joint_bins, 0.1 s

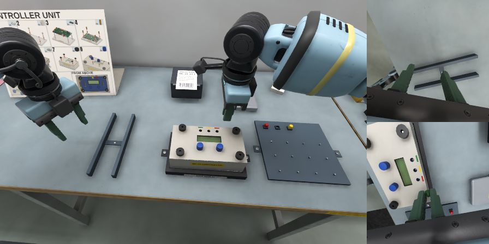R joints 116 23 -85 89 88 -95 -24, 537 -90 929, 0 -1 -100, 100 0 0, 11. L joints 134 61 -109 111 -84 83 -70, 471 319 917, -1 0 -100, 88 -48 -1, 55. Torso joints 392. Base. Head 4 50. Camera 196 5 1291, 64 5 -77, 7 -100 0

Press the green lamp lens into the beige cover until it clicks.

126 119 127 126 126 129 135 0 128 128 128 128 128 128 128 128 128 128 128 128 128 128
